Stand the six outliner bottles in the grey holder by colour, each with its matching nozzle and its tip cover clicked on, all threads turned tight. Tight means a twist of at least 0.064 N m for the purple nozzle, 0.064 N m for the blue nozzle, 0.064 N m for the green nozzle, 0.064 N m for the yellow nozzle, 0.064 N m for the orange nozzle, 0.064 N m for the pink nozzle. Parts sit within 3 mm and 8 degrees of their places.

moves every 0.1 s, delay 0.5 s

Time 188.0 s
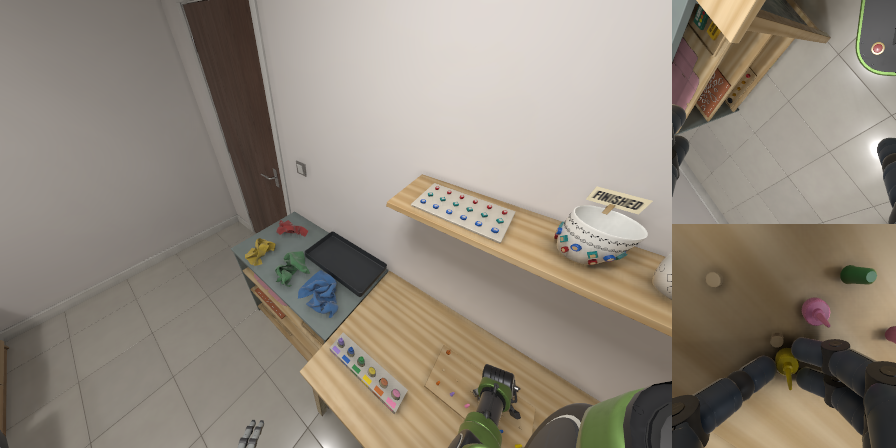C540 R638759306496600499402496480012t500486643i512515645m488516646e565661254 L444708262503588548495548412126t500575645i512426647m488426647e437628168

Rt500490504
Rt500497503i500497501m500497501
Rt500500502i500496500m500496500
Rt500502501i500495500m500495500
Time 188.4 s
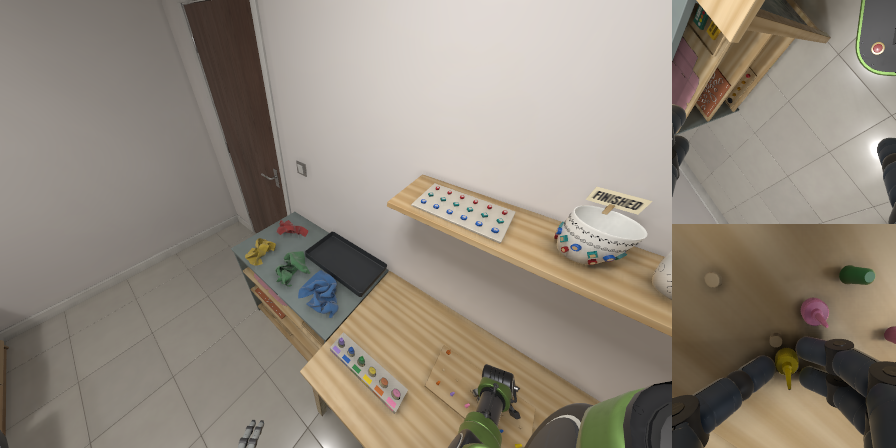C540 R638759306496600499402496480015t500485644i512517646m488518646e566661255 L444709262503588548495548413126t500575645i512426647m488426647e437628168

Rt500503501i500494500m500494500
Rt500503501i500495500m500495500
R497506499t500498501i500499500m500495500
Rm500494499
Rm500494499
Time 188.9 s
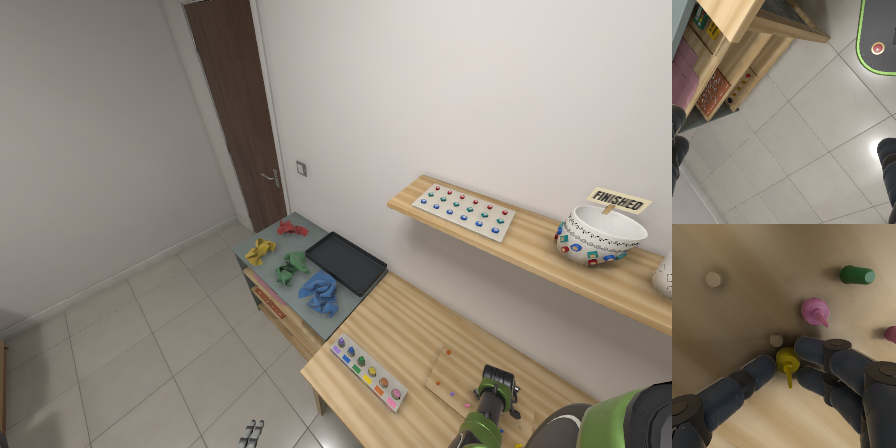C540 R638759306496600499402496480010t500487645i512514647m488515647e566661255 L444708262503588548495548413126t500575645i512426647m488426647e437628168

Rm500494500
Rt500502500i500497499m500498499
Rt500505498i500494498m500495498
Rt500507497i500493497m500495497
